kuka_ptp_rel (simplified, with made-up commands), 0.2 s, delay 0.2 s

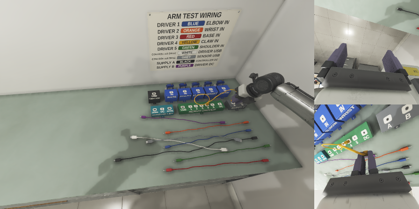R joints 69 68 -70 84 84 -71 36, 579 -500 972, 32 11 -94, -34 -92 -22, 11. L joints 159 76 -126 128 121 -106 52, 311 365 1218, 0 0 -100, 0 -100 0, 94. Torso joints 329. Base. Head -10 52. Camera 234 -13 1472, 61 -11 -79, -17 -98 0

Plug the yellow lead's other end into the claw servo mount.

R: PTP_REL {A1 2.06, A2 -7.15, A3 -0.66, A4 -14.23, A5 -0.34, A6 4.50, A7 -12.33}
R: GRIP(0.0)
L: PTP_REL {A1 0.01, A2 0.07, A3 -0.01, A4 0.03, A5 -0.03, A6 -0.06, A7 -0.01}
